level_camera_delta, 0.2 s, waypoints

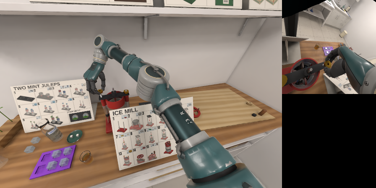R -214 283 399, 0 100 -1, -48 -1 -88, 21, tips 15 28 124, 24 63 125, 6 65 124, -10 43 56, -22 42 51. Base. Head -14 37. Camera 573, 0 61 79, 100 0 0

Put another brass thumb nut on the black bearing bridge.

R502504497499500500486t501512497i499494499m500493497r500500500l500500500 B500500500
